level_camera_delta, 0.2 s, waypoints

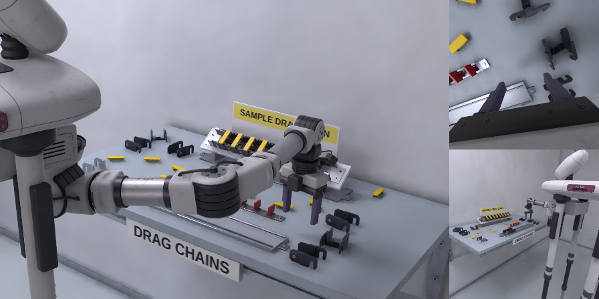R 218 753 1484, -1 100 1, 71 1 -70, 78. Base. Camera 1674, 1 37 93, 100 -4 0

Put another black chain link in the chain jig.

R554501475500480499500
